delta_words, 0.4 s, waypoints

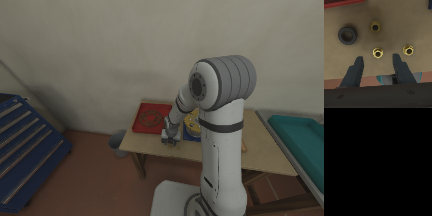R 54 656 374, 0 100 0, 99 0 -16, 48. Base. Head 10 42. Camera 703, 0 67 74, 100 0 0

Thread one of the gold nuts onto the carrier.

R down 4 near 1 tipaway 0 E499500
